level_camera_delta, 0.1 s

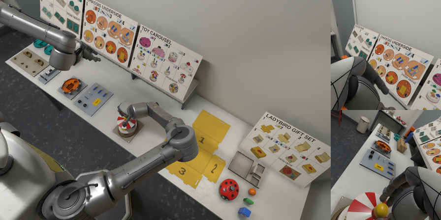R -182 1054 523, -2 100 0, -68 -2 73, 31, tips 15 27 134, 25 74 136, 7 74 135, -11 43 71. L -303 752 701, 54 79 30, 49 0 -87, 15, tips 15 -29 134, 16 -73 135, 7 -47 80, -11 -43 71. Base. Camera 2015, 4 88 48, 100 -4 0

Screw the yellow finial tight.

R499500500501465500499t500500500i500500500m500500500r500500500 L500500500500500500499t500500500i500500500m500500500r500500500 B500500500
